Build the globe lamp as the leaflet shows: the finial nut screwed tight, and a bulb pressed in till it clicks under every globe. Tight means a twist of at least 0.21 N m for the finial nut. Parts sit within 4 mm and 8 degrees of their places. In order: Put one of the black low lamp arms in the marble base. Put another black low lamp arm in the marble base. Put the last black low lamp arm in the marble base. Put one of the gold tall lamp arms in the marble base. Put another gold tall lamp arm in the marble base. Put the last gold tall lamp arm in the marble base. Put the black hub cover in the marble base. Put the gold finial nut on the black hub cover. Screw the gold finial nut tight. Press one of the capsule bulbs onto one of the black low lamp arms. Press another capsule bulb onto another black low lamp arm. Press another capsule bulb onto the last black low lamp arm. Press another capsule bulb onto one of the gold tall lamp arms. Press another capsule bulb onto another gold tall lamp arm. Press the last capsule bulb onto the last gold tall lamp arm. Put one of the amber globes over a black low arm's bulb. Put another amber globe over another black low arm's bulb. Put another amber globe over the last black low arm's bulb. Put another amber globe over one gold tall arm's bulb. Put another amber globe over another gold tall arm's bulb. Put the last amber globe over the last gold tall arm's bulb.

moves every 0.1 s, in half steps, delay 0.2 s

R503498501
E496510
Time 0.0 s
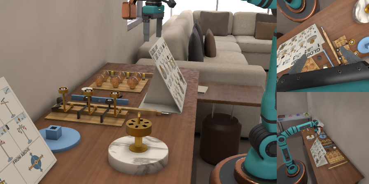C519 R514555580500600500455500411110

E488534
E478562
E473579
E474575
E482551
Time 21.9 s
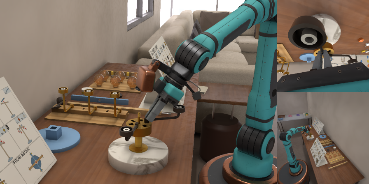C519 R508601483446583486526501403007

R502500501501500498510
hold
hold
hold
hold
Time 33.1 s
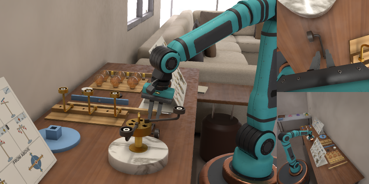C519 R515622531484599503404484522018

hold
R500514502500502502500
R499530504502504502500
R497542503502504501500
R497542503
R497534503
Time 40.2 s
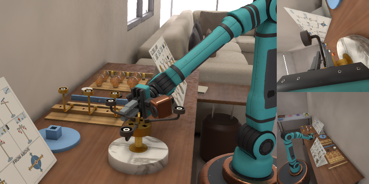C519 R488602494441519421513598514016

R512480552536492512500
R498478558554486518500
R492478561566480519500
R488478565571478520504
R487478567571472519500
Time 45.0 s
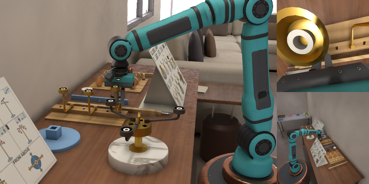C519 R483616556501600503401500515011

R533430391498464498500
R535434389498464498500
R535434389496462500500
R537436387496462500500
R538436386496462499500
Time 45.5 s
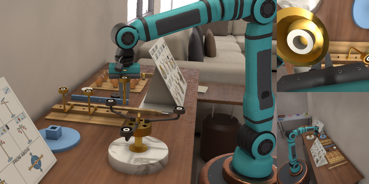C519 R489601534501600503401501489011

R537440385498462500500
R535442385498460500500
R537446384498460499500
R537450381498460499500
R537458379498460499500
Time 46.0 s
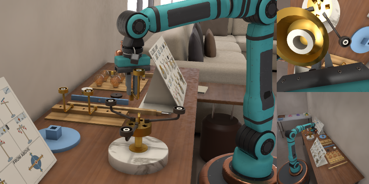C519 R496589509500600502408501461011

R537470377496458498500
R536496382497460498500
R534522395497464501500
R525544423497474500500
R516550455
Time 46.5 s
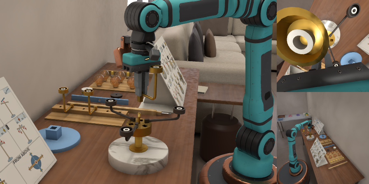C519 R503583484500600501423501436011

R508538483
hold
hold
hold
hold
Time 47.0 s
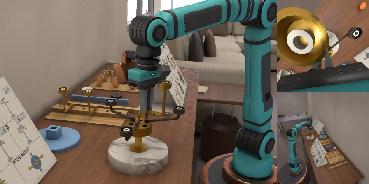C519 R506591476500600500429500429011

R501516501500498500500
R503532503
R503538503
R504528501
R503520500
R503514500
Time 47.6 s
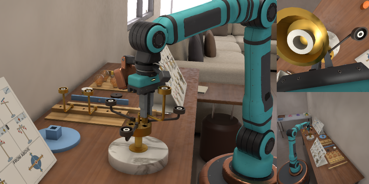C519 R506596476500600500430500429011

R501508501
hold
hold
hold
R503508500
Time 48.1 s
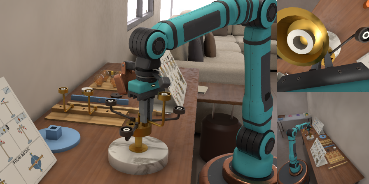C519 R506599476500600500430500429011

R503518500
R503522500
R501518501
hold
hold
hold
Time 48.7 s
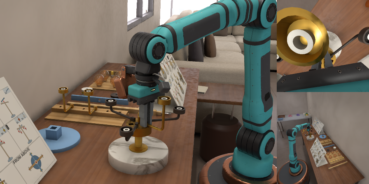C519 R506603476500600500430500429011

R501502501500500500510
R503502500500500500509
hold
hold
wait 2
R503474503
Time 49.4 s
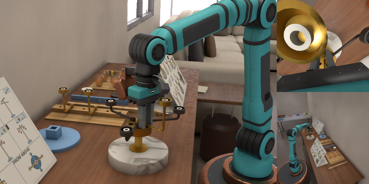C519 R506603476500600500430500429020

R500450506500502500500
R489418525500508500500
R477406548500514500503
R460412575500524500500
R449428598500530500500
R440450612502536501500
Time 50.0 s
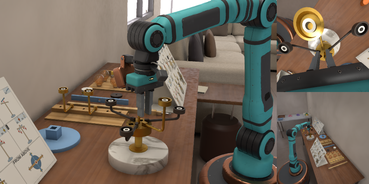C519 R503590481500600500426500433020

R436464620502538501505
R435476623503538500500
R434484624503540499500
R433492623502540501500
R433498623502540501500
